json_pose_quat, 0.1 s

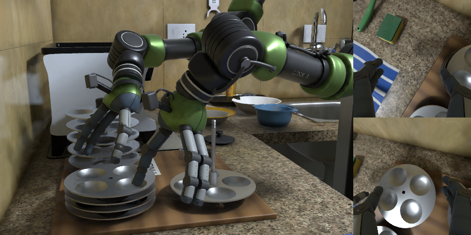R 703 139 963, 48 28 -83, 35 -93 -11, 123, tips 0 -71 146, 12 69 147, -12 69 146. L 623 323 956, 35 27 -90, 39 -91 -12, 120, tips 0 69 145, 12 -68 147, -12 -68 147. Camera 769 871 1188, -28 -93 -22, -96 29 0
{"right": {"position": [0.703, 0.139, 0.963], "rotation": [0.104, -0.945, -0.156, -0.269], "gripper": 0.123, "thumb": [0.000, -0.071, 0.146], "index": [0.012, 0.069, 0.147], "middle": [-0.012, 0.069, 0.146]}, "left": {"position": [0.623, 0.323, 0.956], "rotation": [0.103, -0.957, -0.182, -0.201], "gripper": 0.120, "thumb": [0.000, 0.069, 0.145], "index": [0.012, -0.068, 0.147], "middle": [-0.012, -0.068, 0.147]}}

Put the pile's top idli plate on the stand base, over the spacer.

{"right": {"position": [0.703, 0.139, 0.962], "middle": [-0.012, 0.069, 0.147]}, "left": {"position": [0.623, 0.324, 0.956], "thumb": [0.000, 0.069, 0.146]}}
